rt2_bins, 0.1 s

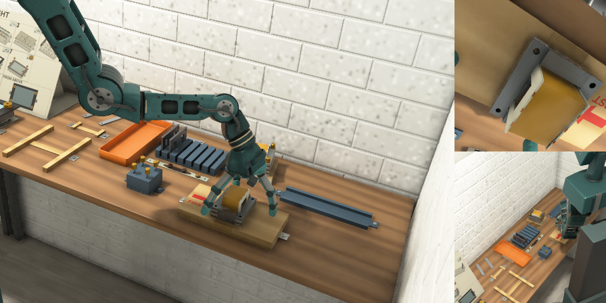R 470 -243 60, -1 0 -100, -51 86 0, 148, tips 0 -83 152, 91 53 139, -62 36 152. Base. Camera -199 -975 794, 55 66 -52, 80 -59 9

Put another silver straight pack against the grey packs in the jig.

0 129 133 135 129 130 133 0 128 129 128 130 129 127 128 128 128 128 128 128
